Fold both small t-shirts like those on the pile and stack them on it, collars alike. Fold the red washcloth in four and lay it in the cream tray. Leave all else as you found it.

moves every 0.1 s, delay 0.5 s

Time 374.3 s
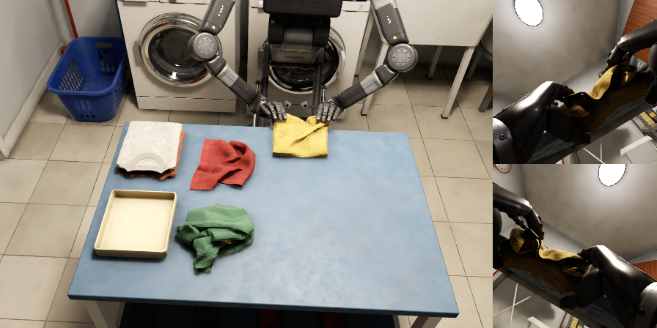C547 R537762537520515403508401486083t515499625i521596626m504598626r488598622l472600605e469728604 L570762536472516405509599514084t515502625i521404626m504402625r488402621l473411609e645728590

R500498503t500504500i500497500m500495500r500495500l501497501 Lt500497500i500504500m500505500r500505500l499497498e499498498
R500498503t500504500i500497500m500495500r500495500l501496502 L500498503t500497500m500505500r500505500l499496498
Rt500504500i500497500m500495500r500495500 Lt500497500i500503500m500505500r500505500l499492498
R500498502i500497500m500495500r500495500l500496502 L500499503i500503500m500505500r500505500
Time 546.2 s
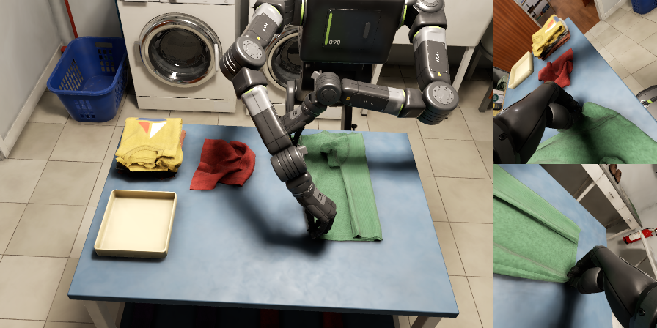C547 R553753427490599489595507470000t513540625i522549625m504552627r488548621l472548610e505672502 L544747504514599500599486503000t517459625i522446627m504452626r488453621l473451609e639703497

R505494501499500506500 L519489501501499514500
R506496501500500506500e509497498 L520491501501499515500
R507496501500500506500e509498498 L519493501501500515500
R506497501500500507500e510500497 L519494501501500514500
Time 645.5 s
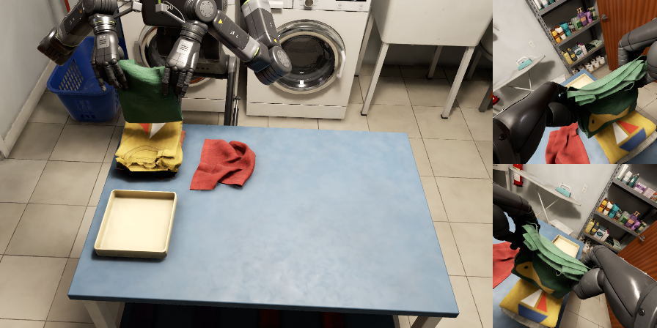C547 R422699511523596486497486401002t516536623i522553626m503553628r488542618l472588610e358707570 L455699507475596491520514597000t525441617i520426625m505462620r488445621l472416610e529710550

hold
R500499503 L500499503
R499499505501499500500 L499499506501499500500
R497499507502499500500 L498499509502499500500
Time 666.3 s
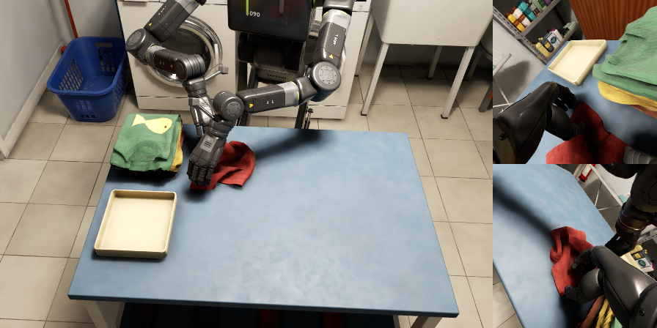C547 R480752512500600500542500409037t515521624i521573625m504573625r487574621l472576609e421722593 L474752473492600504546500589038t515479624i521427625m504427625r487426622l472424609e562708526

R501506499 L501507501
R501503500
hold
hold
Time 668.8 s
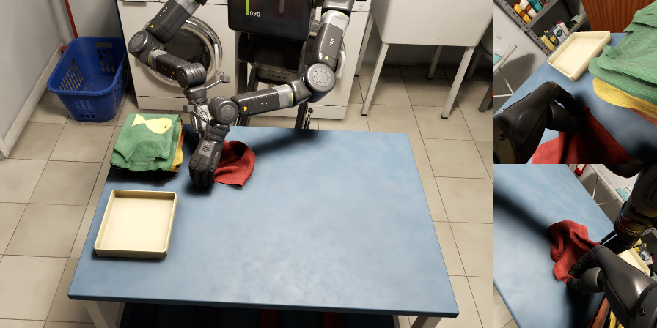C547 R480758511500600500539500408003t515536626i521555627m503554627r487554621l472550609e422724593 L473757474492600503542500591007t516467626i521445627m504446626r487452622l472448609e560710528

Lt505452472i495525486m501513493
Li492523487
L502502500t505453472i495527486
R501502500 Li496529485m500513493
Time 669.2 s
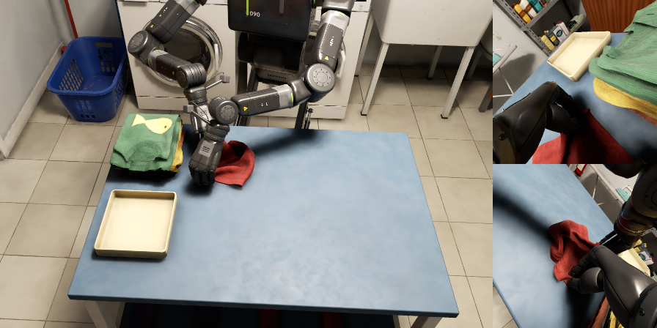C547 R480758511500600500539500408000t516537626i521554627m507552626r487547622l472549609e422724593 L473758474492600503542500591004t516468625i522448626m504449625r487453621l473451609e560710528

L502502501
Rt507550469
R501502500 Lt506453472
L503502501
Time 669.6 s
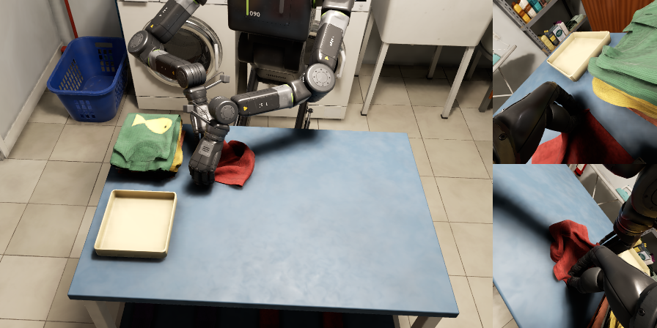C547 R480758511500600500539500408000t515538626i521554627m506553626r487547621l472549609e422724593 L473758475492600503542500591001t517464625i522447626m506450625r487453621l473451609e560710528

R501502500
R501502500 L503502501
hold
R501502500 L503502501
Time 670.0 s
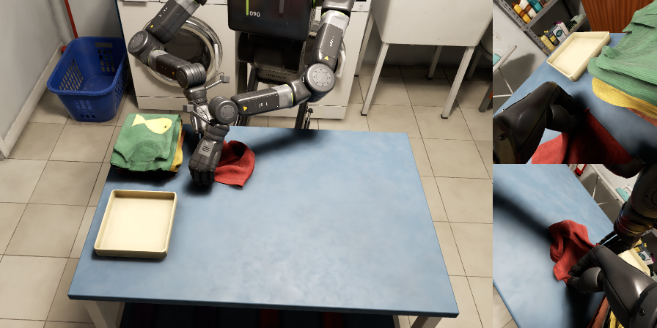C547 R480758511500600500539500408000t515538626i521554627m506552626r487547621l472549609e422724593 L473758475492600503542500591001t517464625i522447626m503450625r487453621l473451609e560710528

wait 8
R502500501 L503500501
R502497501 L504497501
R503492501 L504492500501501500500
R503488502 L505488499e506493495
R504483502499499500500 L505483499500502500500
R503481503 L505480500500503500500m503514493
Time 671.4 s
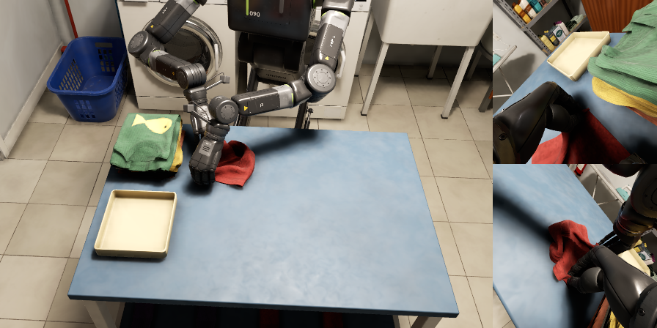C547 R480758511500600500539500408000t516538626i521554627m506552626r487547621l472549609e422724593 L473758475492600503542500591000t517464625i522447627m503450625r487453621l473451609e560711528

R503478503500498500500 L505478499
R503479503 L506479498500502501500
R503482502 L505482499500502500500i496530484
R504485502500499500500 L504485499500502500500
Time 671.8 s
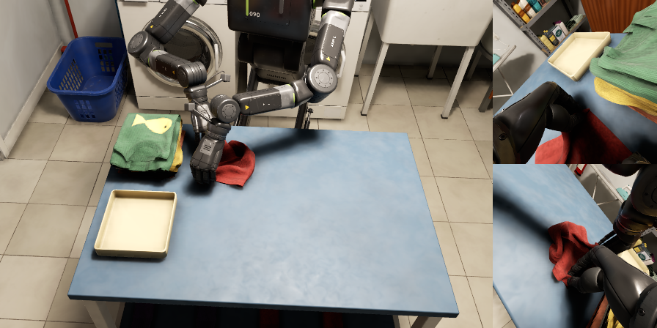C547 R481755511500600500539500408000t516538626i521554627m506553626r487547621l472549609e422723592 L475755474493600504543500590000t517463624i522446627m503450625r487453621l473451609e562709527

R503488502 L503487499500502500500t505454472
R502491502 L503490499
hold
hold
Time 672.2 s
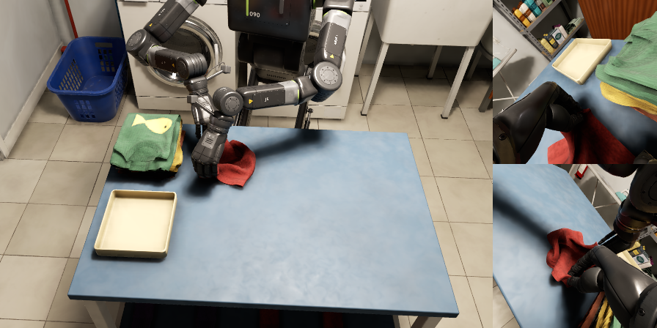C547 R482746511500600500541500409000t516538626i521554627m506553626r487547621l472549609e421720590 L476747474492600504546500589000t517463624i522446627m502450625r487453621l473451609e565706525

hold
hold
R502495501 L502495500
R503491501500499500500 L504491499500501500500
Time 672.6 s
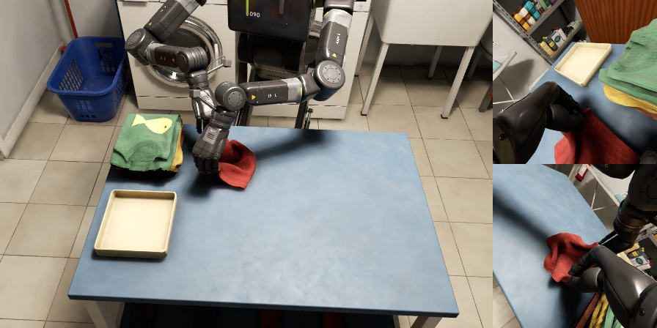C547 R482743512500600500541500409000t516538626i521554627m506553626r487547621l472549609e421719589 L477743474493600504548500588000t517463624i522446627m502450625r487453621l473451609e565705524

R505486501 L506486498
R507483502500498500500 L508483497500502500500
R508478502 L510477496500502500500
R509473502500498501500 L512473495500503500500
R510471501500498501500 L513470495499503500500
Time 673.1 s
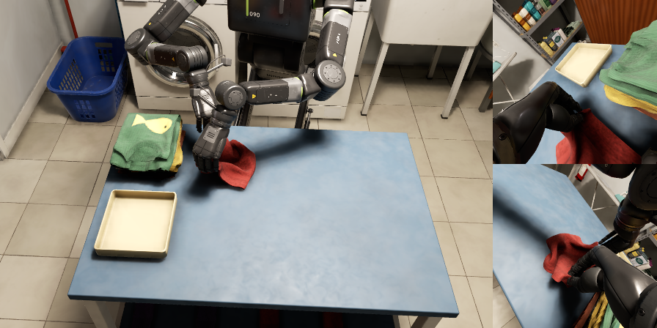C547 R482742512500600500541500409000t516539626i521554627m506553626r487547621l472549609e421718588 L478742473493600504548500588000t517463624i522446627m502450625r487453621l473451609e566704524

R511471502501497500500 L513470496499503500500e510484494
R511471502501497500500 L513470496499502500500i496531484
R511471503 L512470496500502500500
R510471502500498500500 L512470496500502500500
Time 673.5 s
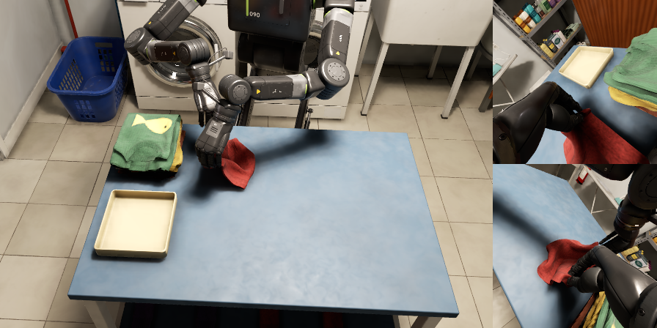C547 R485734512500600499543499410000t516539626i521555627m506553626r487547621l472549609e422715584 L481734472493600505550499586000t517463624i522446627m502451625r487453621l473451609e568701522

R510471502 L513470495500502500500
R511471503501498500500 L513470496499502500500
R511471503501498500500 L513470496t503454472
R511471503501497500500 L513469496499501500500
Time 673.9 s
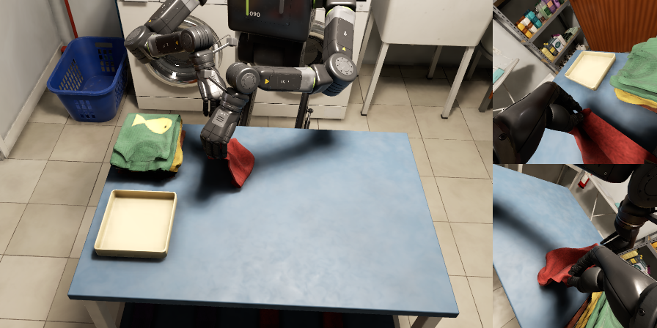C547 R488723512500600500546500411000t516539626i521555627m506553626r487547621l472549609e424710579 L485723471493600505553500584000t519463624i522446627m503452625r487453621l473451609e572696520

R511471503 L513469496500502500500
R511471503501498500500 L512469496
R511471504501498500500 L513470496499501500500
R511471504500498500500 L513470496499501500500
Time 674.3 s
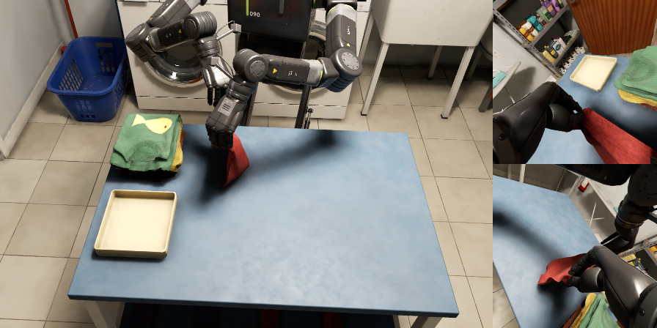C547 R492712511500600499548499412000t516539626i521555627m506553626r487547621l472549609e426704573 L489713470493600505556500583000t520463624i522446627m503454624r487453621l473451609e574691519

R511471504500498500500 L513470496499501500500
R511474503501498500500 L511473497499501500500
R509478503501498500500 L509477497499501500500e504485499
R507483504 L507482497
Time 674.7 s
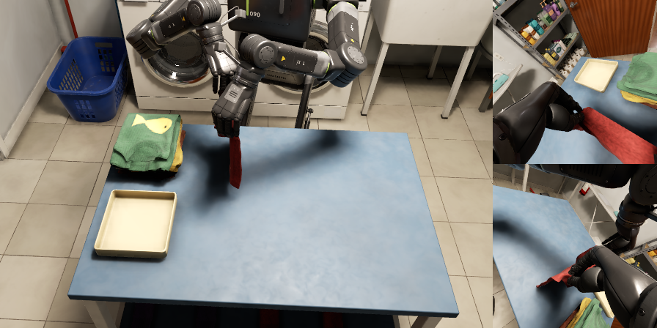C547 R496701511500600500550500413000t516539626i521555627m506553626r487547621l472549609e430698568 L493702469493600506557499582000t521462624i522446627m503455624r487453621l473451609e576685518

R505487504 L506487497
R503493504501499500500 L504492498499500500500
hold
R501499504
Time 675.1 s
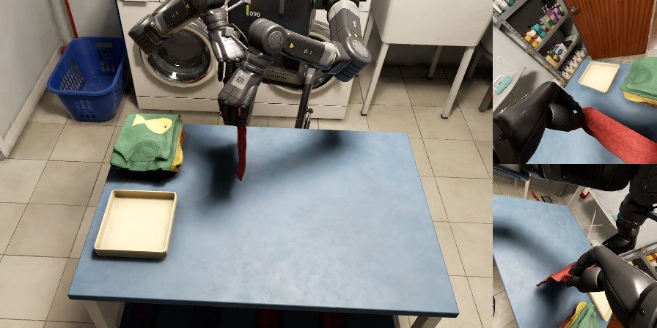C547 R500691511500600499551499414000t516539626i521555627m506553626r487547621l472549609e433691564 L498691469493600506559499581000t521462624i522446627m503455624r487453621l473451609e578680517

L501498497
hold
hold
hold
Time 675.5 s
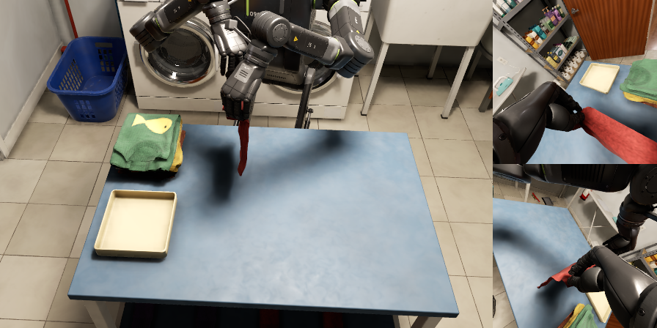C547 R500689511500600499552500414000t516539626i521555627m506553626r487547621l472549609e434689562 L498689469493600506560499580000t522462624i522446627m503455624r487453621l473451609e578678517

hold
hold
hold
hold
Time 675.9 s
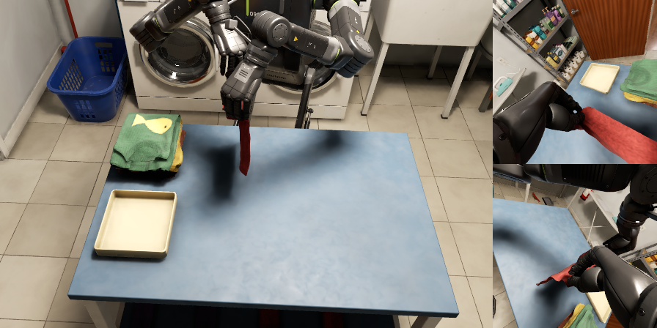C547 R500688511500600499552499414000t516539625i521555627m506553626r487547621l472549609e434689562 L498689469493600506560499580000t522462624i522446627m503455623r487453621l473451609e578678517

hold
hold
hold
hold
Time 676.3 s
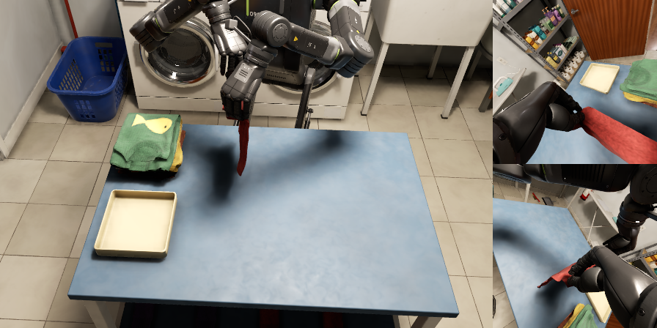C547 R500688511500600499552499414000t516539625i521555627m506553626r487547621l472549609e434689562 L498689469493600506560499580000t522462624i522446627m503455623r487453621l473451609e578678517

hold
hold
hold
hold
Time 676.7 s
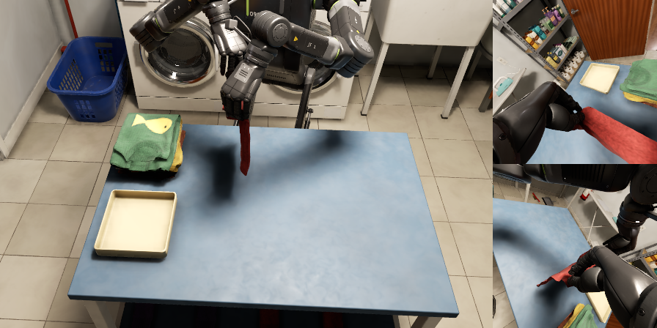C547 R500688511500600499552499414000t516539625i521555627m506553626r487547621l472549609e434689562 L498689469493600506560499580000t522462624i522446627m503455623r487453621l473451609e578678517

hold
hold
hold
hold
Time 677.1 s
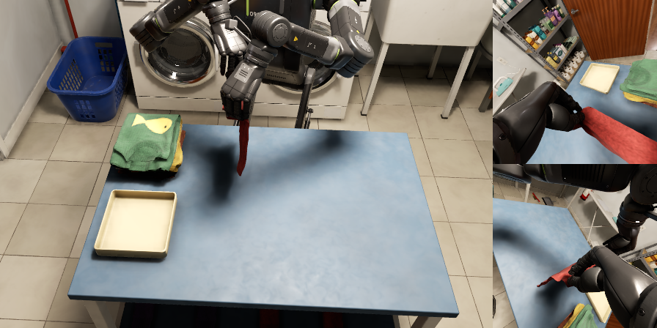C547 R500688511500600499552499414000t516539625i521555627m506553626r487547621l472549609e434689562 L498689469493600506560499580000t522462624i522446627m503455623r487453621l473451609e578678517

hold
hold
hold
hold
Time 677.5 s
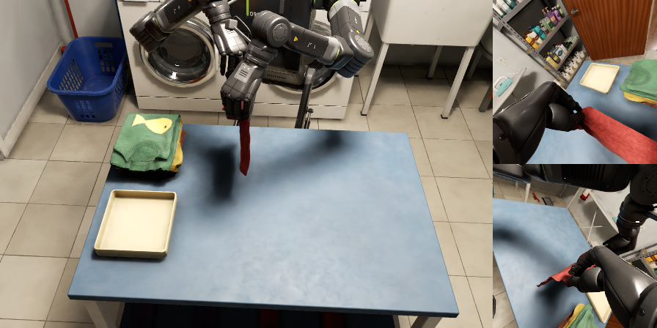C547 R500688511500600499552499414000t516539625i521555627m506553626r487547621l472549609e434689562 L498689469493600506560499580000t522462624i522446627m503455623r487453621l473451609e578678517

hold
hold
hold
hold
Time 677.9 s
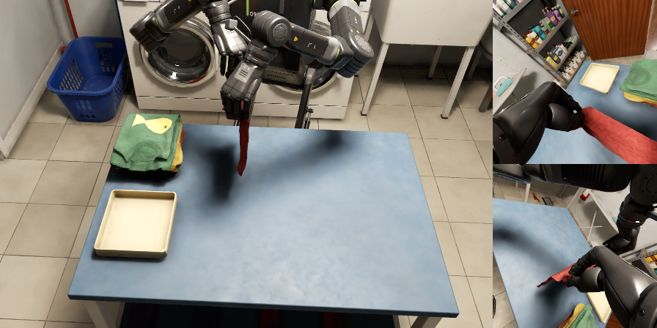C547 R500688511500600499552499414000t516539625i521555627m506553626r487547621l472549609e434689562 L498689469493600506560499580000t522462624i522446627m503455623r487453621l473451609e578678517

hold
hold
hold
R501502504 L501501498
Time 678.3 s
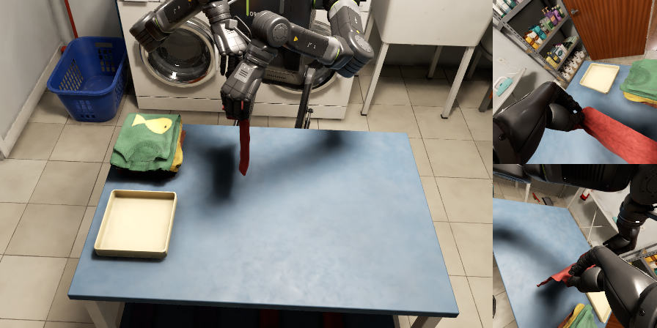C547 R500688511500600499552499414000t516539625i521555627m506553626r487547621l472549609e434689562 L498689469493600506560499580000t522462624i522446627m503455623r487453621l473451609e578678517

R500505503 L500504499
R498508503 L498508499
R497511503 L497511500499499500500
R497514503 L497514500
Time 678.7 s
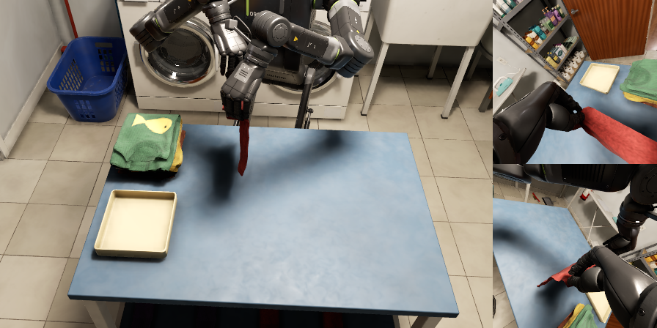C547 R500688511500600499552499414000t516539625i521555627m506553626r487547621l472549609e434689562 L498689469493600506560499580000t522462624i522446627m503455623r487453621l473451609e578678517

R497518502501500500500 L498516501
R498518502 L499517501499499500500
R500518502500501500500 L500518501
R501518502e495509506 L501518500
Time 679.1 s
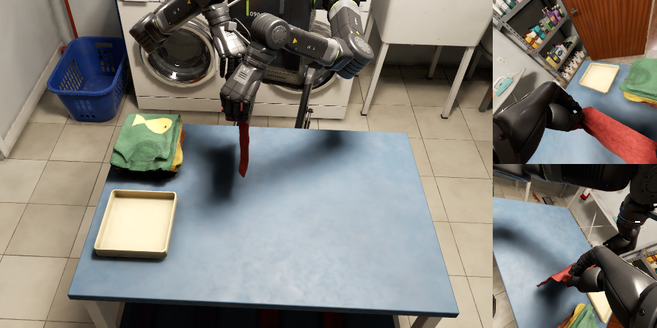C547 R499691511500600499552499414000t516539626i521555627m506553626r487547621l472549609e433691563 L498691469493600506560500580000t522462624i522446627m503455623r487453621l473451609e578679517

R501519502 L502518500500499500500
R503519502501501500500 L503518500500498500500
R506518502 L505518499
R508518502 L508518499
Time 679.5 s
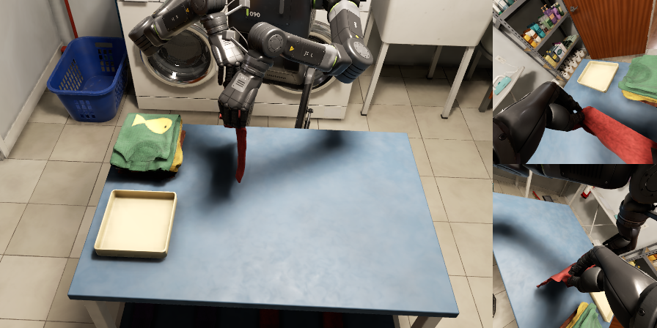C547 R498698511500600500551500414000t516539626i521555627m506553626r487547621l472549609e432695565 L497698470493600505559500581000t521462624i522446627m503455624r487453621l473451609e579684517

R509517502 L510517499499499500500
R510516502500501500500 L510516499
R511515502 L510515500499499500500
R512515502 L511515499500498500500
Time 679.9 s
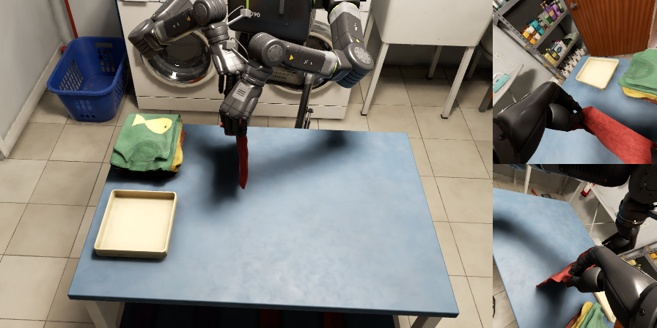C547 R499705511500600500550500413000t516539626i521555627m506553626r487547621l472549609e431699567 L498705470493600506558499582000t521462624i522446627m503455624r487453621l473451609e581688518

R512514502 L513514499
R514514502500501500500 L514513499
R515512501 L515511499
R516512501500501500500 L515511499499499500500
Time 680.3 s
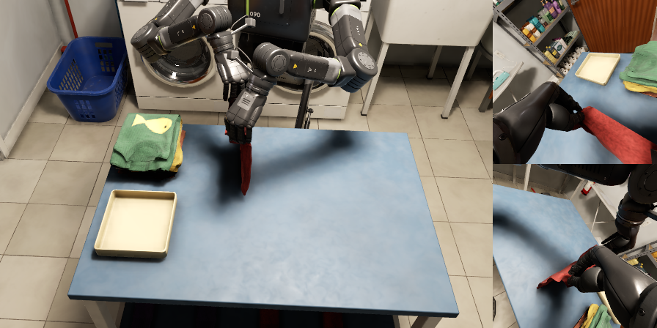C547 R503712511500600500549500413000t516539626i521555627m506553626r487547621l472549609e433702567 L501712470493600505557500582000t521462624i522446627m503455624r487453621l473451609e585692519

R516512502 L516511499
R516512502500501499500 L516512499500499500500
R516512502 L516511499500499500500
R516512502501501500500 L516511499e515504504
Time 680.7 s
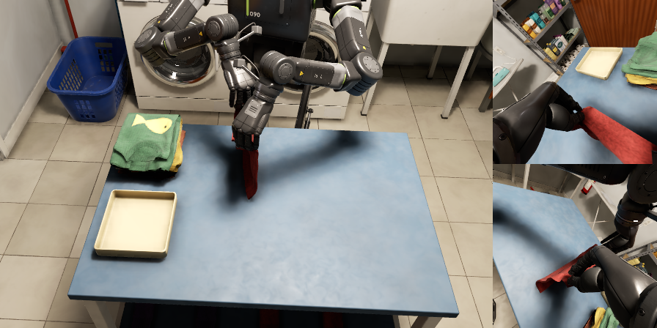C547 R508718510500600500548500412000t516539626i521555627m506553626r487547621l472549609e436705567 L507718469493600505556500583000t521462624i522446627m503455624r487453621l473451609e590696520

R516512502 L516511499499498500500e516503504
R516512502 L516511499
R516512502 L515511499
R515512502 L515511499
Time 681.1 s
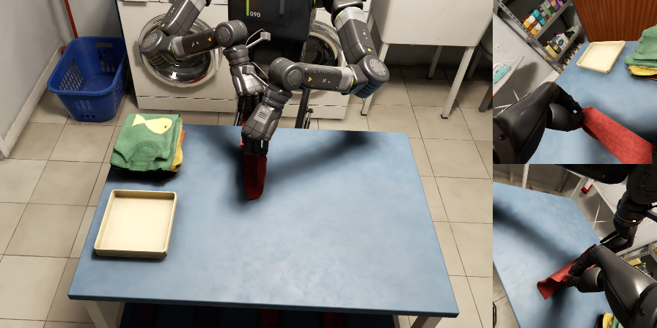C547 R514722510500600499547499412000t516539626i521555627m506553626r487547621l472549609e440708566 L512722469493600505555500584000t521462624i522446627m503455624r487453621l473451609e595699521

R515512502 L514511499
R515512502 L515511499
R515512502 L515511499500500500500
R516512502 L515511499
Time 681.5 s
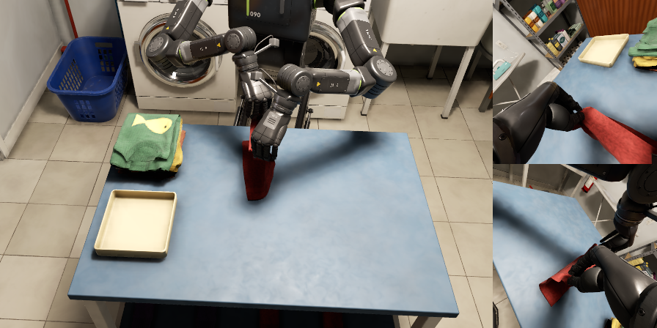C547 R520726510500600500546500411000t516539626i521555627m506553626r487547621l472549609e444710564 L518727469493600505554500584000t521462624i522446627m503455624r487453621l473451609e602701523

R515511502 L514510499
R514509502 L513509500
R511508502 L511507500
R509506502 L508505500
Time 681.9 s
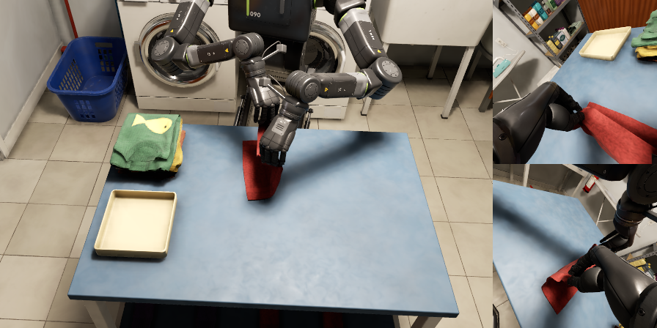C547 R525731510500600500546500411000t516539626i521555627m506553626r487547621l472549609e448712564 L524731469493600505554500584000t521462624i522446627m503455624r487453621l473451609e607703525

R506505502 L506503499
hold
hold
L500499500
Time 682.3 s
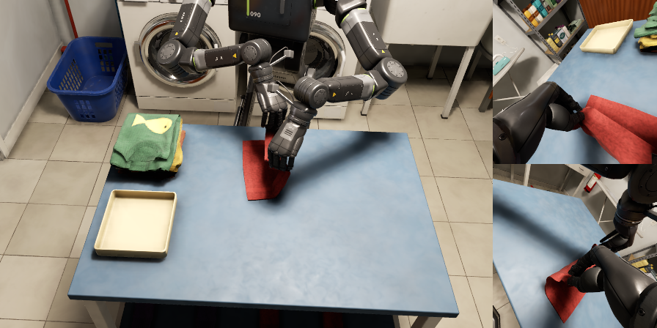C547 R531735509500600500546500411000t516539626i521555627m506553626r487547621l472549609e452714563 L529736468492600505554500584000t521462624i522446627m503455624r487453621l473451609e611704528

hold
hold
R499500503 L499499500
R497501502 L498500499499499500500
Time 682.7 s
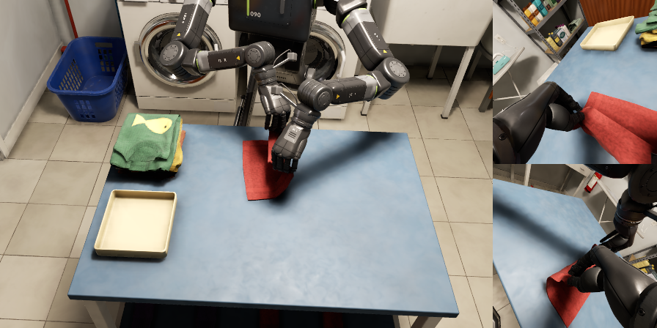C547 R532736509500600500546500411000t516539626i521555627m506553626r487547621l472549609e453715563 L531737468492600505554500584000t521462624i522446627m503455624r487453621l473451609e612705528

R493503502 L497502499
R491504501500499499500 L496503499499498499500
R488505501 L494505499499497499500
R487506501500498500500 L493505499499497499500
R486507501 L492507499499497499500
R487508501500498500500 L492507499499497499500
R487508501 L491508499500497499500
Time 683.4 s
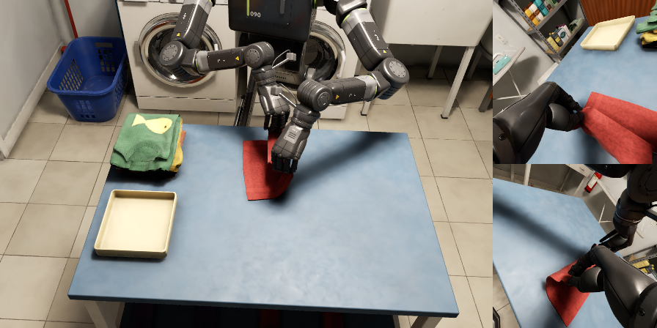C547 R531737509500600500546500411000t516539626i521555627m506553626r487547621l472549609e452715564 L530737468492600505553500585000t521462624i522446627m503455624r487453621l473451609e611705528

R487509501501498500500 L491508499500497500500
R487509501 L490509499499496500500
R487510501500498500500 L489509500499496500500
R488510501 L488509500499496500500
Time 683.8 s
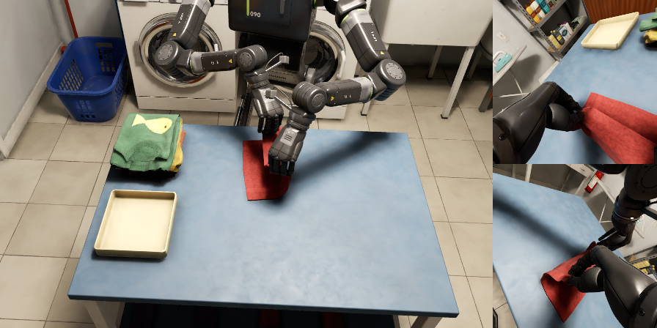C547 R526740509500600499548500412000t516539626i521555627m506553626r487547621l472549609e448717567 L528740468493600504550500587000t521462624i522446627m503455624r487453621l473451609e609707528

R488511501500498500500 L488510500500497500500
R489512501 L489511499500497500500
R490512501501498500500 L490511499499497499500
R490512501 L490512500499497500500
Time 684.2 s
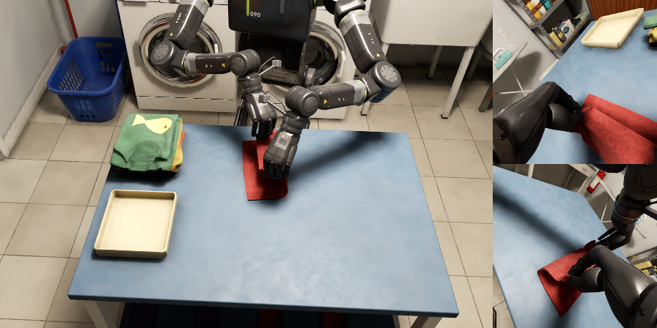C547 R521743508500600500550500413000t516539626i521555627m506553626r487547621l472549609e444718569 L524744467494600504546500589000t521462624i522446627m503455624r487453621l473451609e605709527

R491512501500498500500 L491512500499497500500
R492512501 L492511500500497500500
R494510501 L494509500
R495508502 L496507500
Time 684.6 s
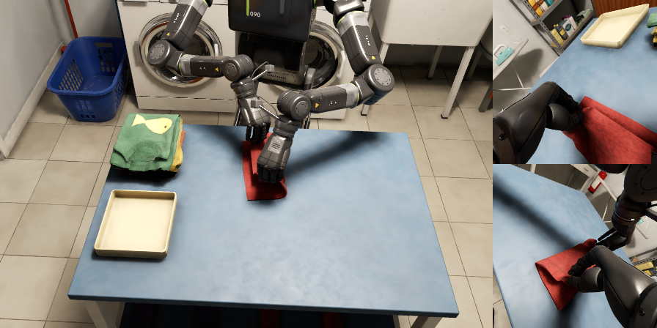C547 R517748508500600500552500414000t516539626i521555627m506553626r487547621l472549609e441720572 L520748467493600504543499590000t521462624i522446627m503455624r487453621l473451609e601711527

R497506502 L497505500499499500500
R498503502500499500500 L498503500
hold
R500500502
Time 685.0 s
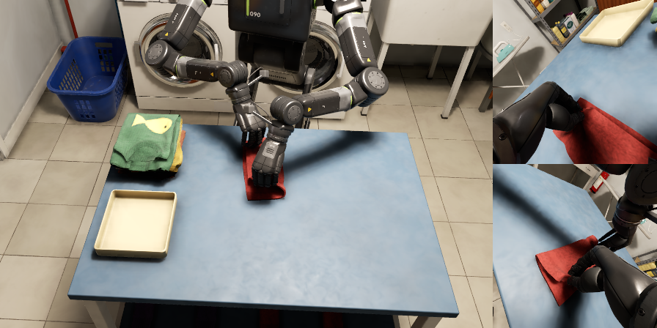C547 R514752507500600500553500415000t516539626i521555627m506553626r487547621l472549609e439721574 L517752467494600503539500592000t521462624i522446627m503455624r487453621l473451609e598713527

hold
hold
R499502502 L500501500500499500500
R499504502500499500500 L500503500500498500500
